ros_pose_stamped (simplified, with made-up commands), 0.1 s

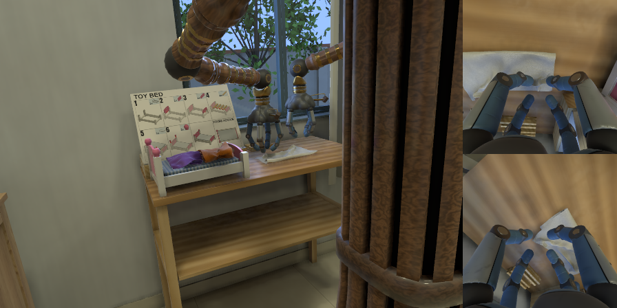R 743 -279 840, 0 0 -100, -25 97 0, 49, tips 0 -34 179, 34 0 178, 0 35 178, -34 0 178. L 707 -76 814, 0 0 -100, -74 67 0, 44, tips 0 32 179, 32 0 179, 0 -32 179, -32 0 178. Base. Camera -446 514 1144, 90 -34 -26, -37 -92 -8
right_pose: {position: {x: 0.7427, y: -0.2787, z: 0.8399}, orientation: {x: -0.124, y: 0.992, z: 0.000, w: 0.001}}
right_gripper: {position: 0.0485}
right_thumb: {thumb_x: 0.0000, thumb_y: -0.0336, thumb_z: 0.1787}
right_index: {index_x: 0.0340, index_y: 0.0000, index_z: 0.1781}
right_middle: {middle_x: -0.0001, middle_y: 0.0345, middle_z: 0.1783}
right_ring: {ring_x: -0.0339, ring_y: 0.0000, ring_z: 0.1784}
left_pose: {position: {x: 0.7070, y: -0.0764, z: 0.8143}, orientation: {x: 0.407, y: -0.913, z: 0.002, w: 0.000}}
left_gripper: {position: 0.0440}
left_thumb: {thumb_x: 0.0000, thumb_y: 0.0317, thumb_z: 0.1787}
left_index: {index_x: 0.0318, index_y: 0.0000, index_z: 0.1790}
left_middle: {middle_x: -0.0001, middle_y: -0.0319, middle_z: 0.1791}
left_ring: {ring_x: -0.0322, ring_y: -0.0003, ring_z: 0.1785}
base: {forward: 0.0000, left: 0.0000, turn_left: 0.000}

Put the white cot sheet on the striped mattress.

right_pose: {position: {x: 0.7426, y: -0.2788, z: 0.8432}, orientation: {x: -0.124, y: 0.992, z: 0.000, w: 0.000}}
right_gripper: {position: 0.0486}
right_thumb: {thumb_x: 0.0000, thumb_y: -0.0338, thumb_z: 0.1786}
right_index: {index_x: 0.0343, index_y: 0.0000, index_z: 0.1781}
right_middle: {middle_x: -0.0001, middle_y: 0.0344, middle_z: 0.1784}
right_ring: {ring_x: -0.0338, ring_y: 0.0000, ring_z: 0.1784}
left_pose: {position: {x: 0.7070, y: -0.0764, z: 0.8142}, orientation: {x: 0.407, y: -0.913, z: 0.002, w: 0.000}}
left_gripper: {position: 0.0441}
left_thumb: {thumb_x: 0.0000, thumb_y: 0.0319, thumb_z: 0.1788}
left_index: {index_x: 0.0317, index_y: 0.0000, index_z: 0.1790}
left_middle: {middle_x: 0.0003, middle_y: -0.0324, middle_z: 0.1783}
left_ring: {ring_x: -0.0321, ring_y: -0.0004, ring_z: 0.1785}
base: {forward: 0.0001, left: 0.0000, turn_left: 0.000}
